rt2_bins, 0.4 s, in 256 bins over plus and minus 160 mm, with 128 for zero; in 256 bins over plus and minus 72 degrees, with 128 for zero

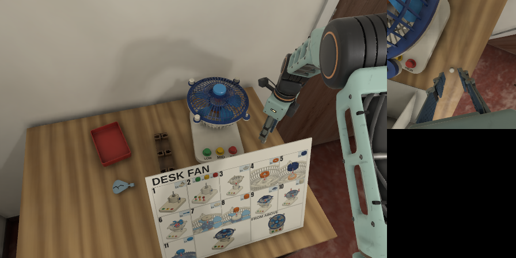R 580 -153 66, -2 1 -100, 63 -78 -2, 40. Base. Camera 124 242 807, 56 -16 -81, -21 -98 4

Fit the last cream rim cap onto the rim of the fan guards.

0 127 127 122 128 128 128 181 128 128 128
